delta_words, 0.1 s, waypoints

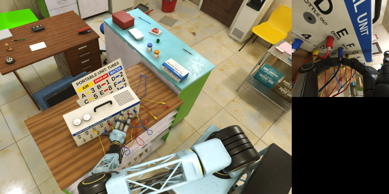R -79 1194 632, 1 30 95, 45 -85 27, 3, tips 0 -14 158, 30 125 157, 0 12 160, -30 125 156. Base. Camera 1303, 8 80 59, 100 -9 0

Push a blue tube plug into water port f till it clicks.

R left 5 away 7 tipaway 0 close 3t500511493i500493506m500483489r500493506 B500500500
